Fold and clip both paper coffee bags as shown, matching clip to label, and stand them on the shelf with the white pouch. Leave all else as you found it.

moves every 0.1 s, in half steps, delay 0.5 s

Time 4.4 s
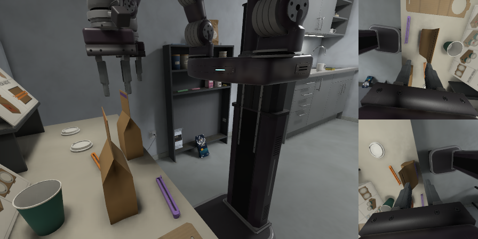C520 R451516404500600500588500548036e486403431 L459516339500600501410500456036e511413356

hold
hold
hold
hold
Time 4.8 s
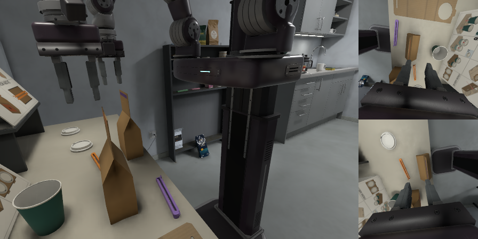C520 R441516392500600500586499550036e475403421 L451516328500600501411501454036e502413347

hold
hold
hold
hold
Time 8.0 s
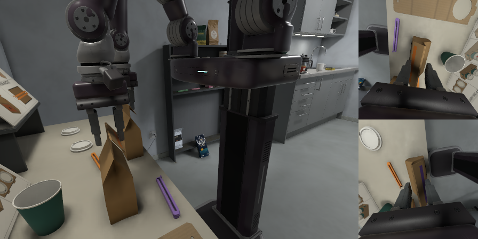C520 R451540400500600500586500551007e465415412 L461540334500600500412500453007e494422346

hold
R502500502500500500523 L502498500500500500523
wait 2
R502498500
R502484500 L502486500
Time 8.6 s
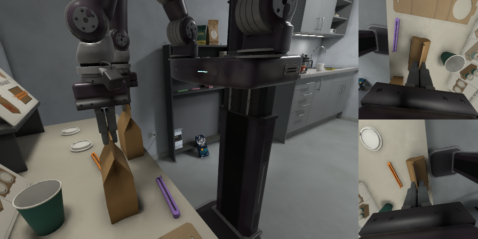C520 R450540400500600500586500551008e465415412 L461540334500600500412500453009e495422346

R502462500 L502466500
R509444495500500500507 L510446501500502500507
R519430480 L522432501
R537438460500502498503 L543438495500502500510
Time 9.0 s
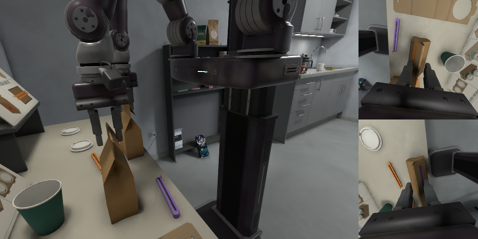C520 R451540400500600500586500551030e465415412 L461540334500600500412500453030e495422346

R552458436500504498500 L572456489500502500500
R563476419500506500503 L591474485500504500504
R567488414498506500500 L597488486500504498500
R567506418498506498500 L594508488500504498503
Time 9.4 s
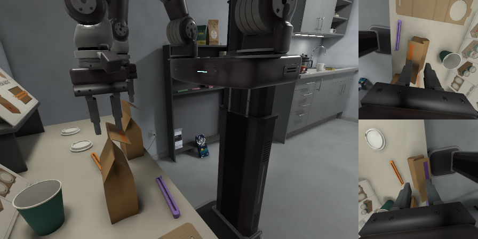C520 R453528397499600500586501550041e473407416 L464528334500600500411499454042e501414347

R560530423 L584530488500504498500
R553554432498504498504 L565556492
R543576445498504498500 L543580495500502498500
R534590458 L522592499
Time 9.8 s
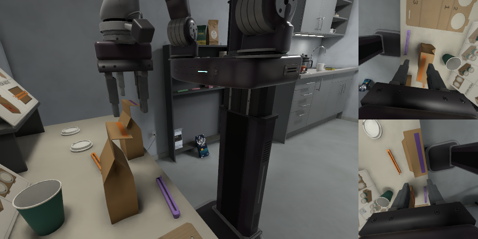C520 R464523382499600500588501547044e483405411 L480523331499600500410499456045e514406347

R529598465496502498500 L510596501
R526600471 L504598502
R524600473498502500500 L502596502
R523592475498502500503 L502588502
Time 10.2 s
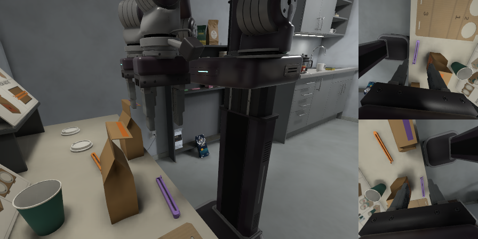C520 R476537366499600501590500544048e487414396 L495537329500600501409500458048e513410340

R521576480498502500500 L502574502
R514552488 L501550504
R506522497 L501520504
R502504502 L501502504e548508532
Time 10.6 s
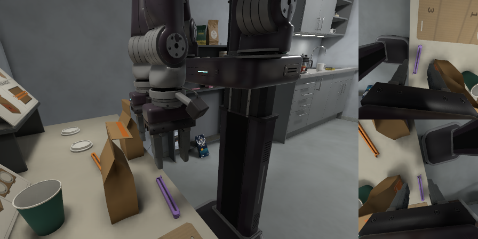C520 R481559359500600501590499543048e487432382 L496559329501600501409501458048e501429332

Le556506537
Le549506530
Le545506528
Le545506528
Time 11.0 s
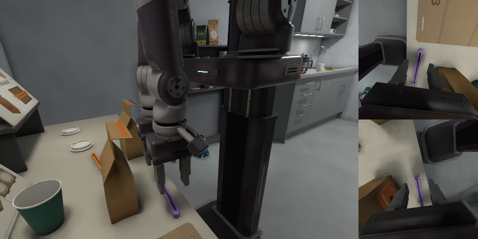C520 R484568356500600501591499542051e489443377 L496568329500600501409501458048e496440330

Le545506530
Le545506530
Le545506530
Le545506530
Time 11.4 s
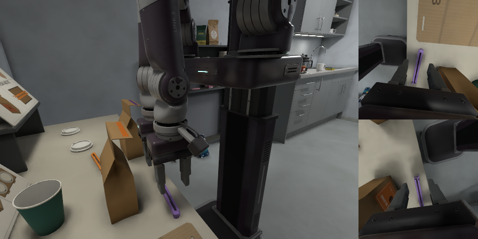C520 R484568357500600500591500542051e489443377 L496568329500600501409500458048e498440331

Le545506530
R500498502 Le545506530
Le545506530
Le545506530
Le545506530
Le545506530
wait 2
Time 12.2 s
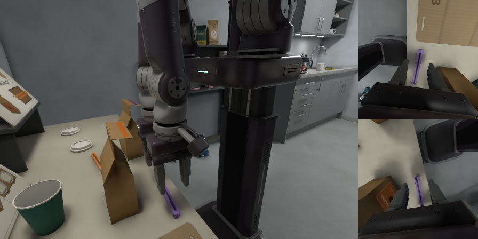C520 R484568357500600500591500542051e488443377 L496568329500600501409500458048e498440331

R497514506498502500497 L500512502500500500497
R493532507 L498528502500502500500
R491542505500504502497 L496538501498502500497
R493546505 L496544501
R498542504498502500497 L498542502500500502497
R500534504498502500500 L498534502
R500526502500502500497 L500526502500500500497
R500518502500500500500 L501518504
